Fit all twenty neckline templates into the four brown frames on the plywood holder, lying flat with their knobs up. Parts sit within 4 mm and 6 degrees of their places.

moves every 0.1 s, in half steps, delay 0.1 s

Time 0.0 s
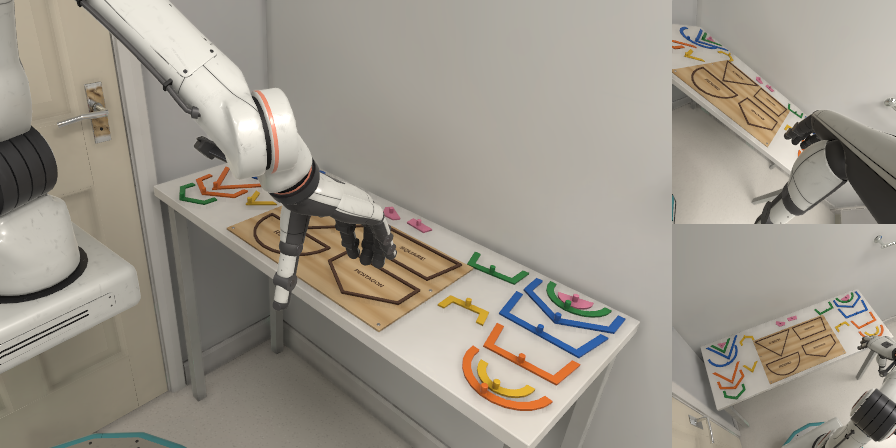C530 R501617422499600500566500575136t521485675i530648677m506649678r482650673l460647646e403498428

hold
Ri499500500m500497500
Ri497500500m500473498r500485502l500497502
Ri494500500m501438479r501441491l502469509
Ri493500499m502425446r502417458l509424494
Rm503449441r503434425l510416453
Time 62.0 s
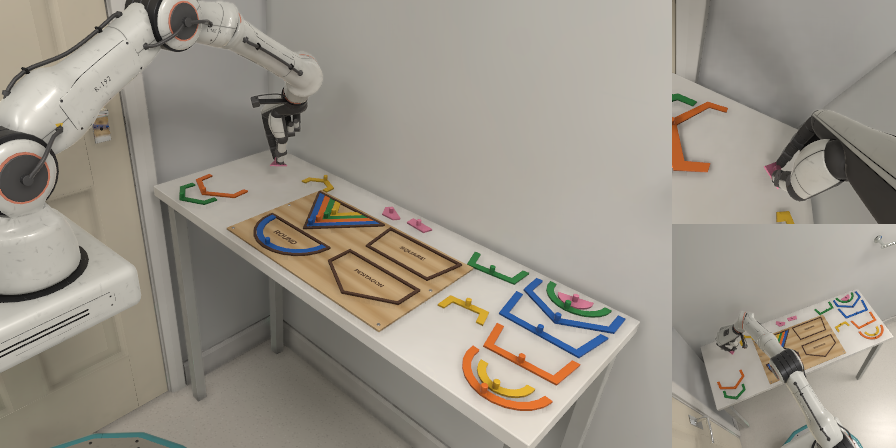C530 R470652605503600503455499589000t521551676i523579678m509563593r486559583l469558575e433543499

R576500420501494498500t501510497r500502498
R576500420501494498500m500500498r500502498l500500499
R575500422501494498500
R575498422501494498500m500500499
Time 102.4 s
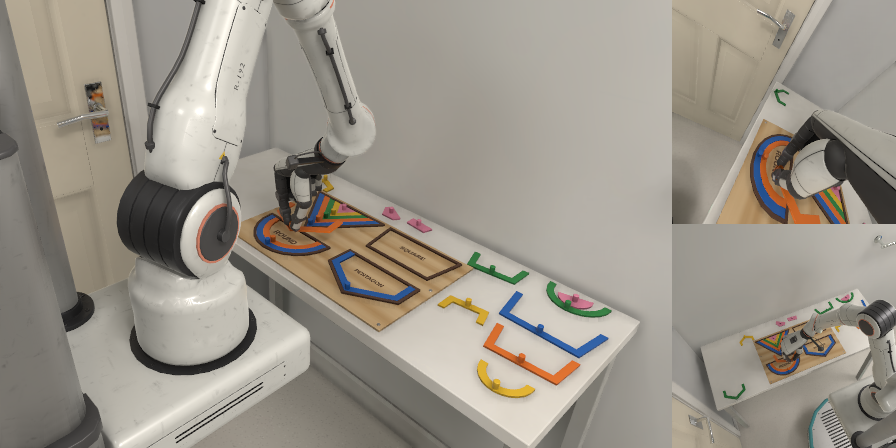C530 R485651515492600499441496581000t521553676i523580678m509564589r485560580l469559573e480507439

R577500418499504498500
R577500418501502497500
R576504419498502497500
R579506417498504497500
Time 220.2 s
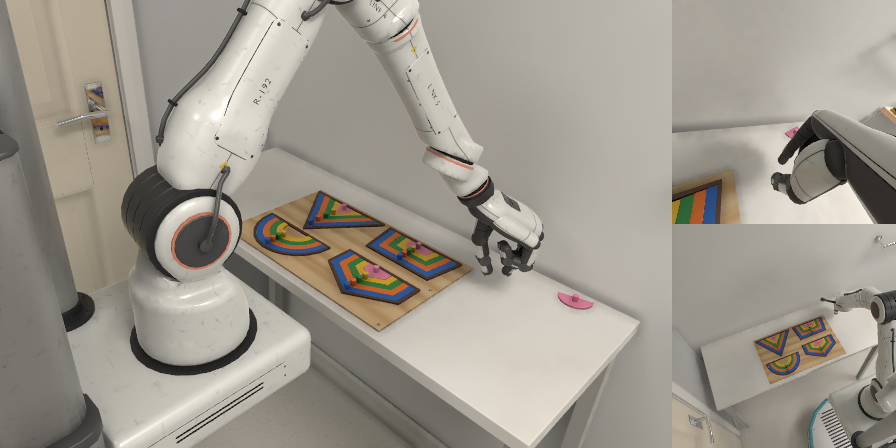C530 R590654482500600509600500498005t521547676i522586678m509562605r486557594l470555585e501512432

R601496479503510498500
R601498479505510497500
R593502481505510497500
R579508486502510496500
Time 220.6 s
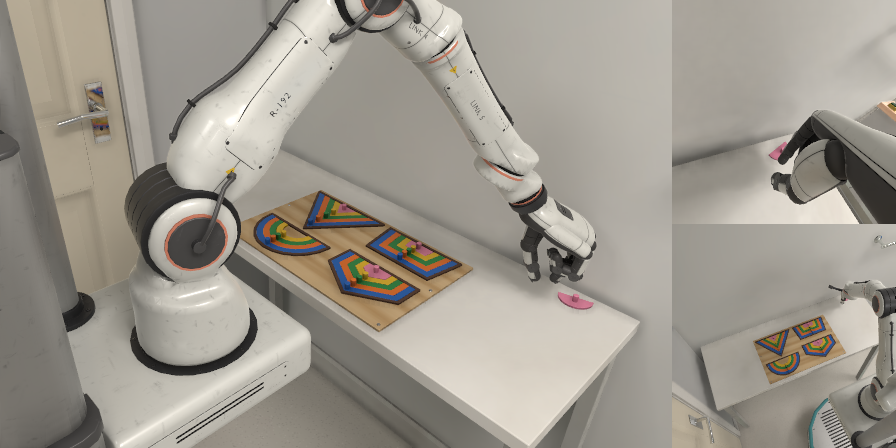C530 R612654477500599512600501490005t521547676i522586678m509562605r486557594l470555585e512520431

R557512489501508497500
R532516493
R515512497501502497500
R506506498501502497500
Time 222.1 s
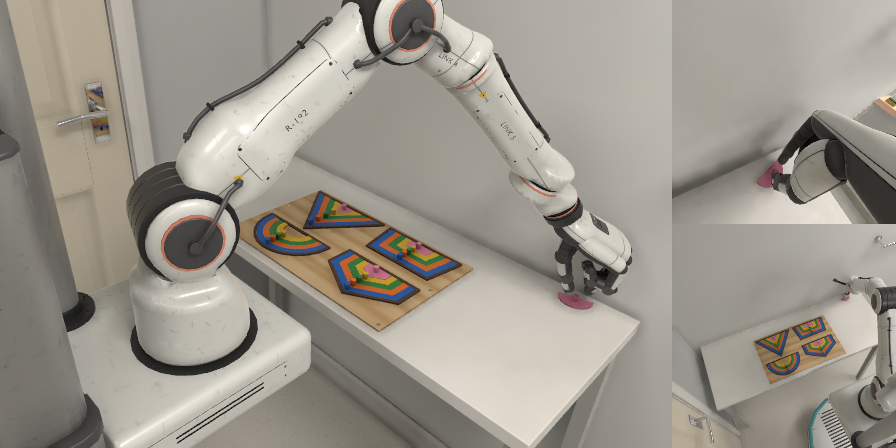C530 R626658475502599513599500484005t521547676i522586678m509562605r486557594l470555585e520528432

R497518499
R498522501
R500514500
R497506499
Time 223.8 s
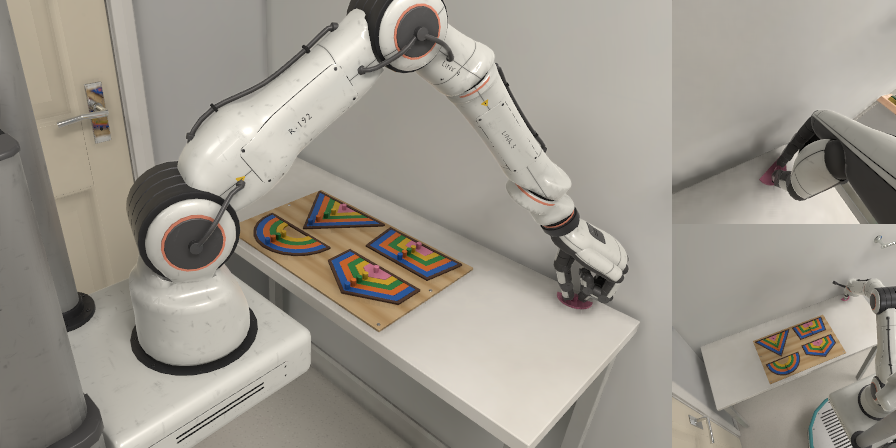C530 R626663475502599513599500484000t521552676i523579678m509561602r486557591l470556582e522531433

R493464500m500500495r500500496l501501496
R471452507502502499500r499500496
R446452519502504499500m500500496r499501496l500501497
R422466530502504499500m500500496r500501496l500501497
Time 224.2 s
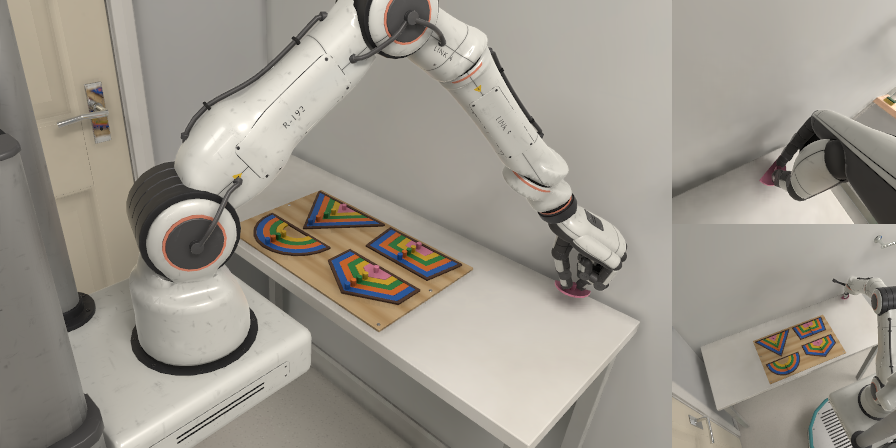C530 R622655476503599514599499483000t521552676i523579678m509561597r486557586l471557578e518526432

R408484535500506500500m500500496r500501496l500501497
R398496538501506502500m500500496r500501497l500501497
R398500538503506501500
R396502538503506501500i501491497m500502497r499502498l500501498
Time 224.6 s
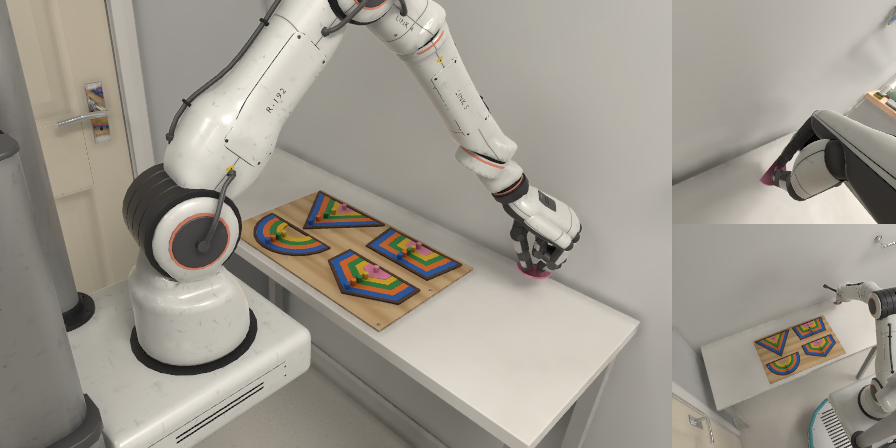C530 R603652484505599515598498479000t521552676i523579678m509562591r486558581l469558573e507517434

R397502537501506502500
R396502538501506502500
R400502537501504502500r500502499
R400502537501504502500
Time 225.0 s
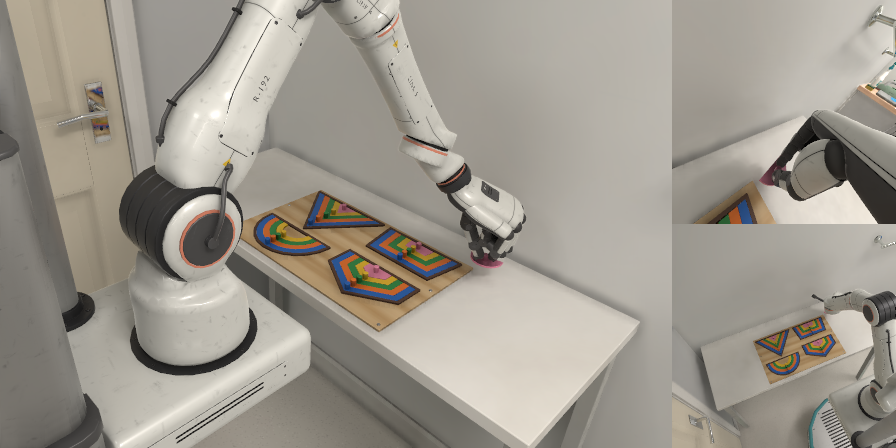C530 R581652493507598516596497474000t521552676i523579678m509564589r486560580l469559572e496512438

R399502536501506502500
R396502538501506502500
R396502538501506502500
R397502537501506502500
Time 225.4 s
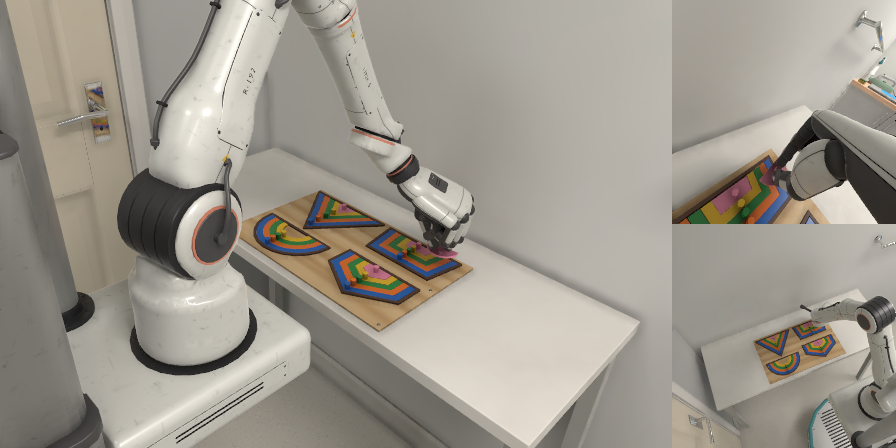C530 R559652501509598517595496469000t521552676i523579678m509564589r486561579l469559572e486510442

R399502536503504501500
R400500537503504501500
R398500538501506502500
R400500537502506503500
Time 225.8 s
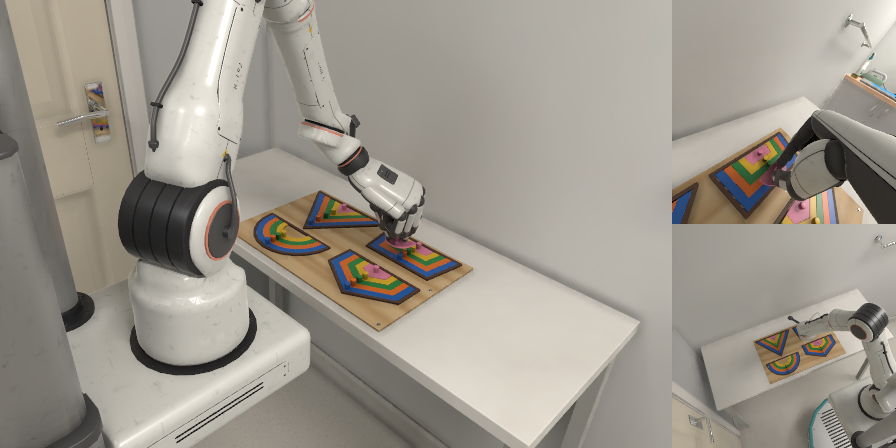C530 R537652509512598518593495465000t521552676i523579678m509564589r486561579l469559572e476509446

R399502536502506503500
R399502536501506502500
R397502540501504502500
R400500537501504502500
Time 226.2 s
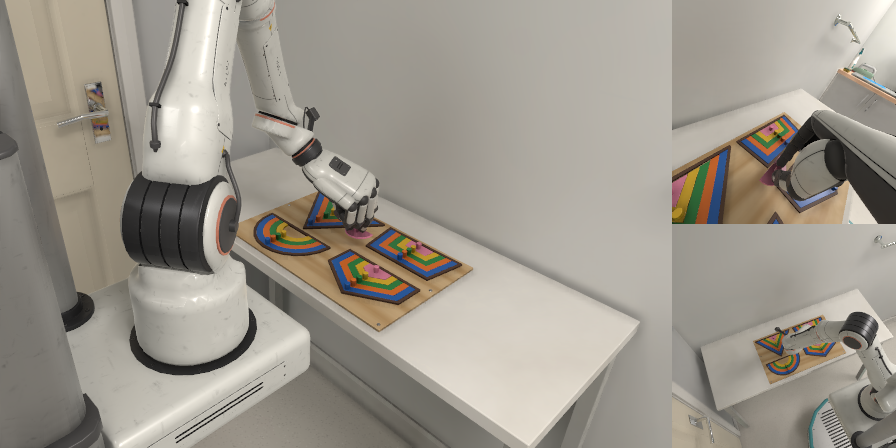C530 R516652517513597518591495460000t521552676i523579678m509564589r486561579l469559572e467510451

R400500537501506502500
R399502536501506502500
R403506535501504502500
R416514532501504502500
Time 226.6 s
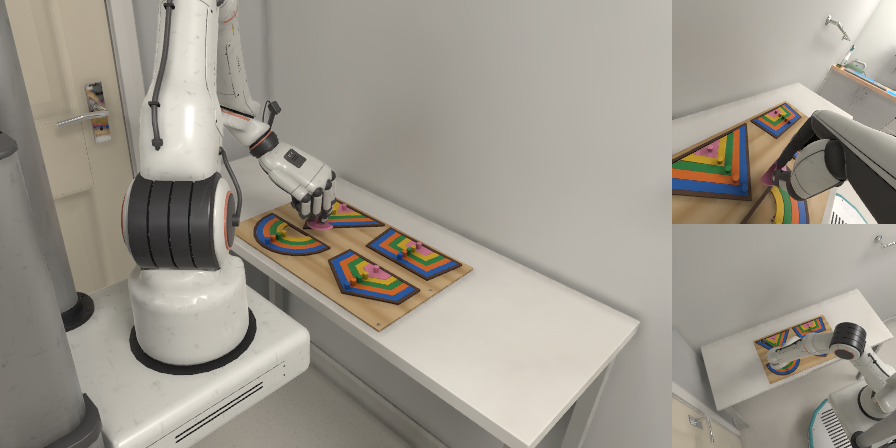C530 R494652526515597519589495455000t521552676i523579678m509564589r486561579l469559572e457513456

R436520523501504502500
R463526513
R489526502
R502518499
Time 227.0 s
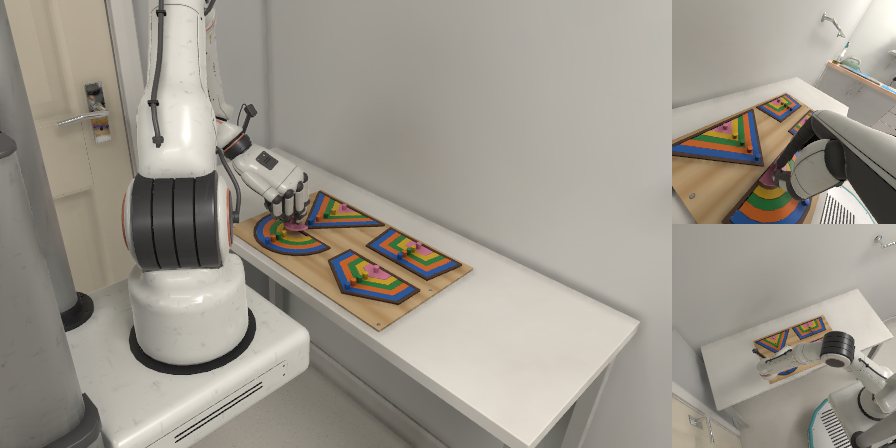C530 R482657530516597518588494453000t521552676i523579678m509564589r486561579l469559572e450519462

hold
R501500497
hold
hold
hold
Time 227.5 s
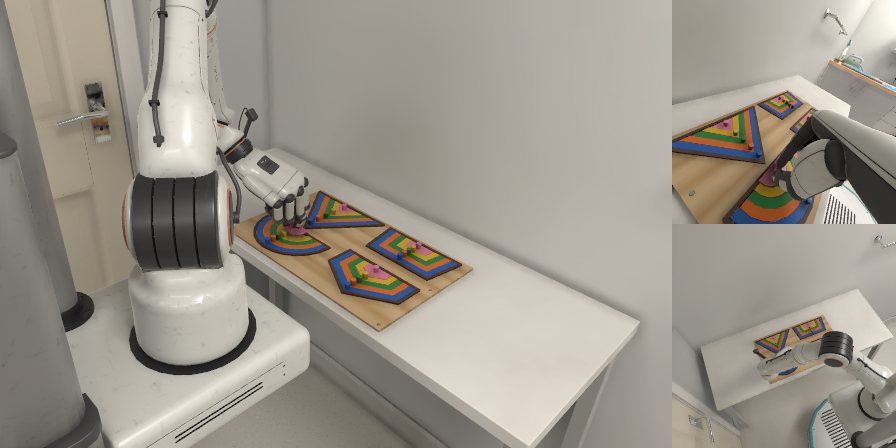C530 R483659530515597519588495454000t521552676i523579678m509564589r486561579l469559572e450520463

hold
hold
hold
R502498496
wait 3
R501502497497500502500
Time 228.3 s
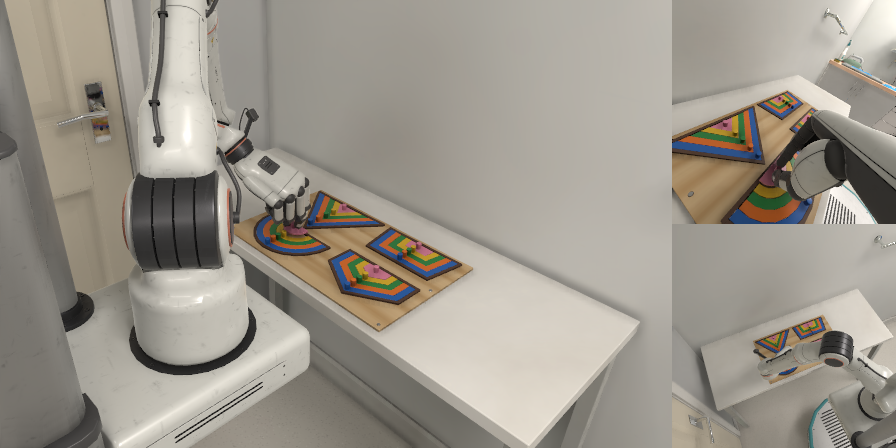C530 R483659530515597519588495454000t521552676i523579678m509564589r486561579l469559572e450520463

R499504496494500502500
R499506496
R501504497498500501500
R501502497
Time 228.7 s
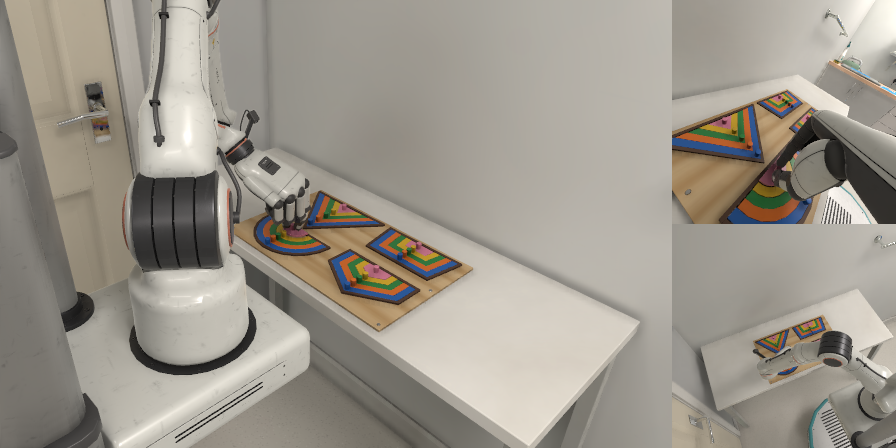C530 R483660529514598516588494454000t521552676i523579678m509564589r486561579l469559572e450521464

R499500498498500501500
R500500500491498508500
R505500504487498516500
R507502503491500511500
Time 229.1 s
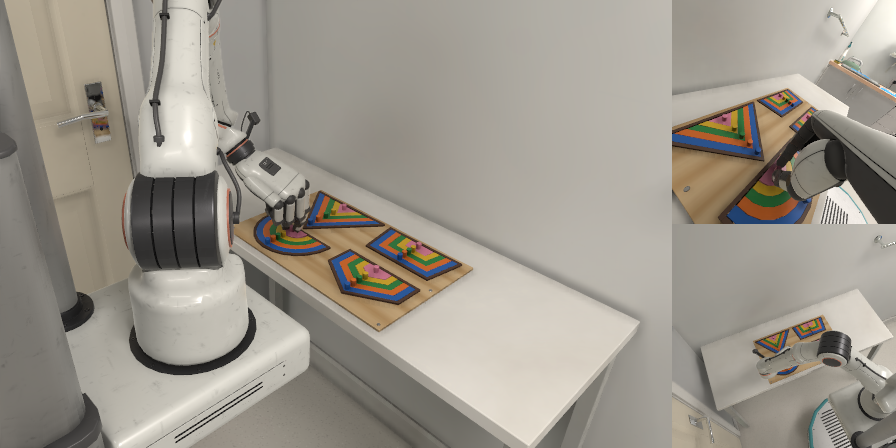C530 R482661529512599513589495454000t521552676i523579678m509564589r486561579l469559572e451521465

R506502501
hold
R501498497500500500500
Rt502510497
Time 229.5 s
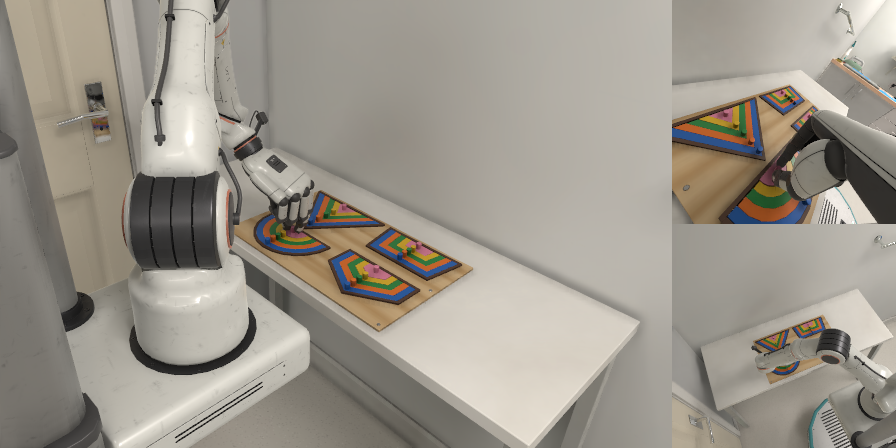C530 R483661530507599508589498454000t521552676i523579678m509564589r486561579l469559572e453522465

hold
Rt502507498i501493498
Rt500502499i500498499
R500496500t500499500i500501500
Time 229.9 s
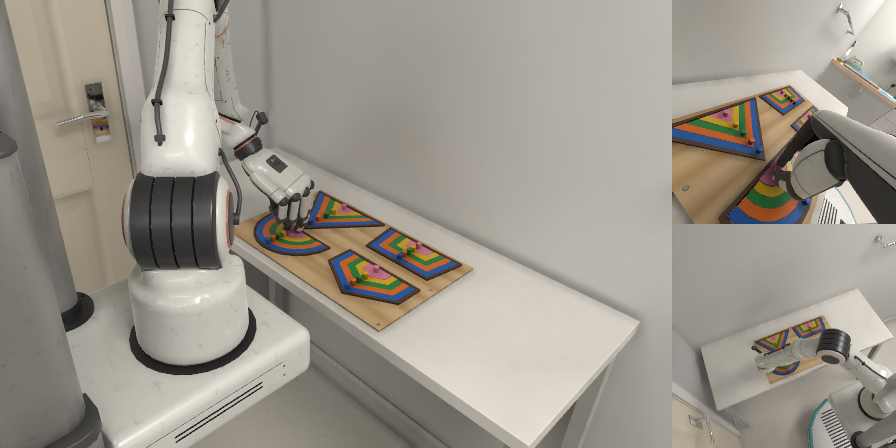C530 R483661530507599508589498454000t522552676i523579678m509564589r486561579l469559572e453522465

Rt500499500
R501498497t500499500i500502500
Rt500498500i500502500
Rt500496500i499504500
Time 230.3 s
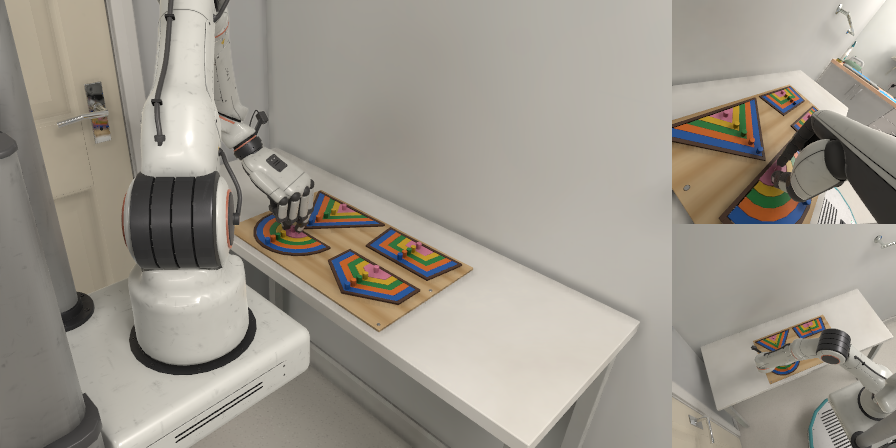C530 R483661530507599508589498454001t522550676i523581678m509564589r486561579l469559572e453522465

Rt500498500i499505500m500499502r500499502l500499502
Rm500500503
Rm500499509r500497508l500499506
R499496498m500499506r500498506l502496506
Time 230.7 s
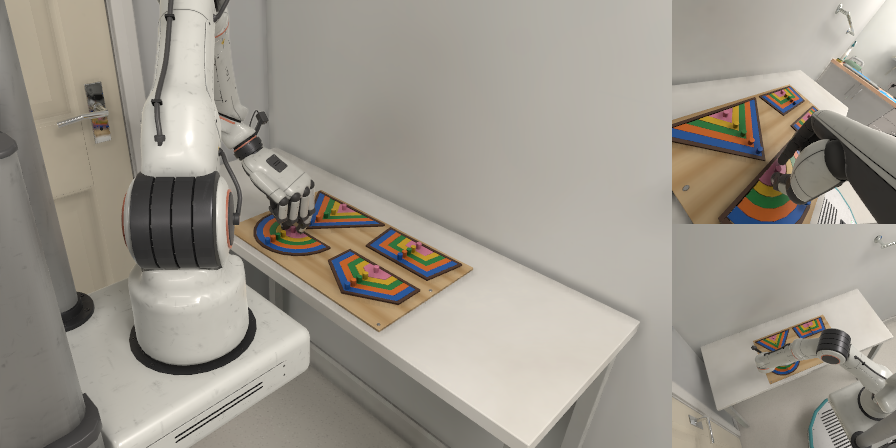C530 R483661530507599508589498454006t521547676i522585678m509563591r486560581l469558573e453522465

R499480498m500497507r500496506l501498507
R501462497m500498506r500498505l501499506
R499438496
R498418494m500500503r500500503
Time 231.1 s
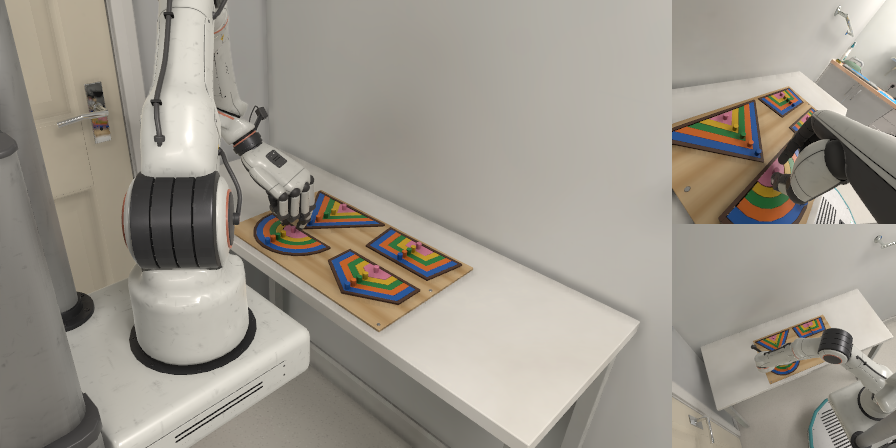C530 R483657530507599508589498454005t521547676i522586678m509560601r486556589l469555582e453520463

R492404488m499501502r500501502l500500501
R486402483m499501502r500501502
R480418480m500501502
R477438477m500501501
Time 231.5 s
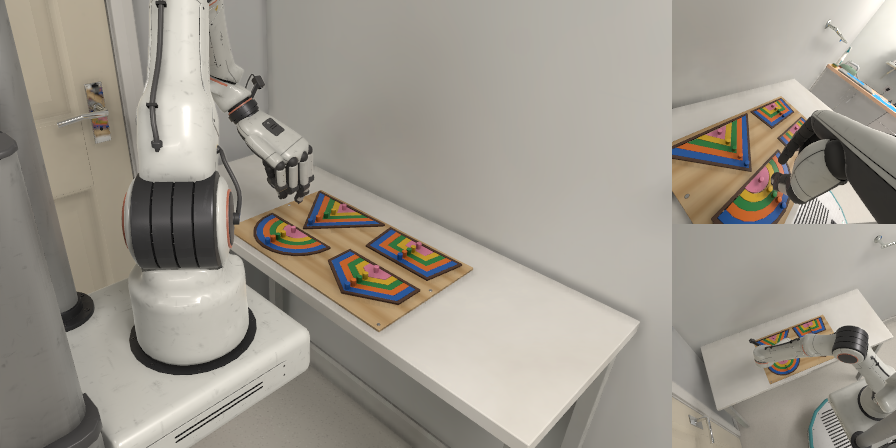C530 R481638528506599509589498454005t521547676i522586678m509561604r486557593l469555584e453511452

R476466475m500501501
R478484478
R488496486
hold
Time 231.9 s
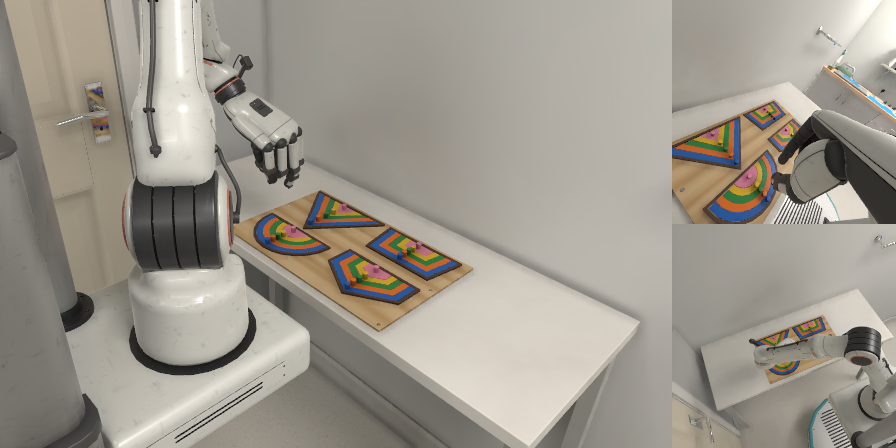C530 R476629523507599508589498454006t521547676i522586678m509562605r486557593l469555584e452506444

hold
hold
hold
hold
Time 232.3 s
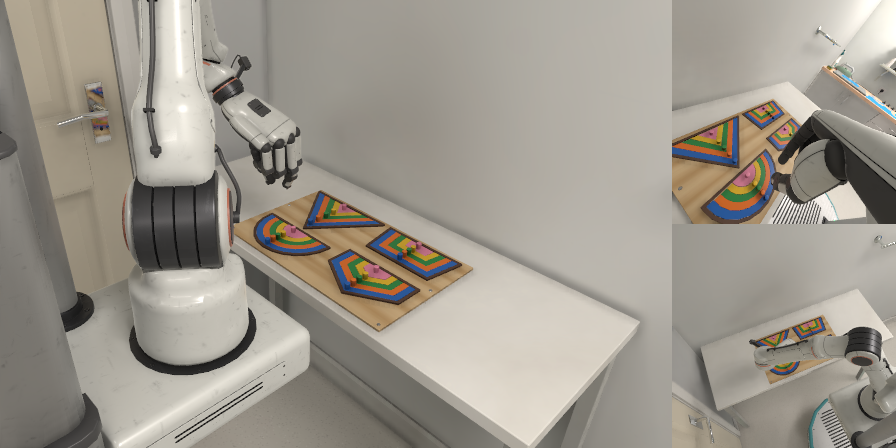C530 R476629523507599508589498454006t521547676i522586678m509562606r486557593l469555584e452506444

hold
hold
hold
hold
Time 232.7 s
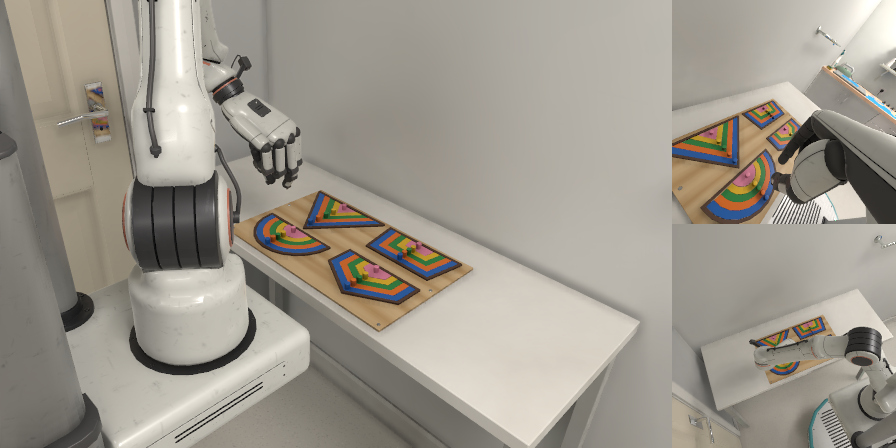C530 R476629523507599508589498454006t521547676i522586678m509562606r486557593l469555584e452506444

hold
hold
hold
hold
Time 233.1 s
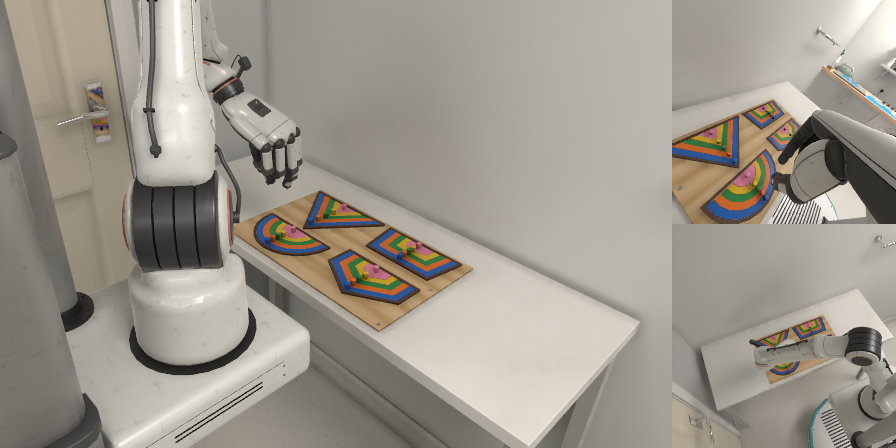C530 R476629523507599508589498454006t521547676i522586678m509562606r486557593l469555584e452506444

done
